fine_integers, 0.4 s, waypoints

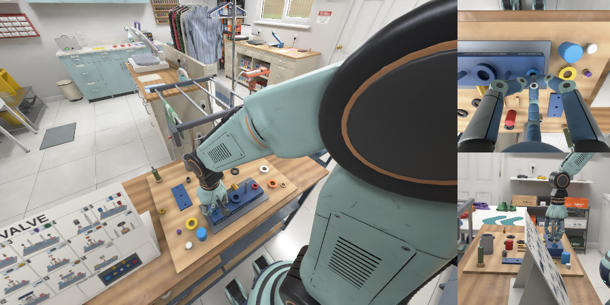R 297 66 101, 0 0 -100, 50 86 0, 8, tips 0 -11 146, 11 6 146, -10 6 146. Base. Camera 43 165 634, 60 -39 -69, -55 -84 0
29688,6635,10088,8204,30308,-62,776,0,-1140,14590,1061,604,14591,-1041,603,14573,0,0,0

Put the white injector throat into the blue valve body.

29564,6373,9858,8199,30300,-48,0,0,145,13888,-592,-328,13501,620,-310,13482,-6,18,0
